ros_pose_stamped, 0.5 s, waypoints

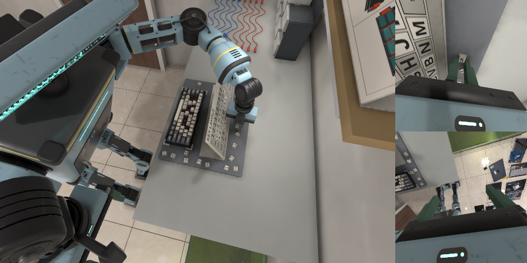R 344 -262 335, 0 0 -100, 0 -100 0, 110. L 584 209 26, 0 -14 -99, 100 -8 1, 14. Base. Camera 530 -233 770, -12 46 -88, 97 24 -1
right_pose: {position: {x: 0.3436, y: -0.2617, z: 0.3349}, orientation: {x: 1.000, y: 0.000, z: 0.001, w: 0.000}}
right_gripper: {position: 0.1100}
left_pose: {position: {x: 0.5843, y: 0.2085, z: 0.0264}, orientation: {x: 0.733, y: 0.676, z: -0.049, w: 0.050}}
left_gripper: {position: 0.0145}
base: {forward: 0.0000, left: 0.0000, turn_left: 0.000}

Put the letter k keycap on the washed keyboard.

left_pose: {position: {x: 0.5600, y: 0.2159, z: 0.1266}, orientation: {x: 0.830, y: 0.554, z: -0.056, w: 0.040}}
left_gripper: {position: 0.0090}
